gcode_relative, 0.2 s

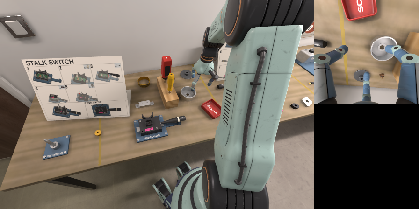R 360 -313 934, 0 0 -100, 68 74 -1, 98, tips 0 -57 147, 50 29 147, -49 28 147. Base. Head -33 54. Camera 36 170 1466, 49 -32 -81, -55 -84 0

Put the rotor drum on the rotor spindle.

G91 G1 X4.2 Y31.3 Z-8.7 A-0.1 B0.0 C13.7 S97.8
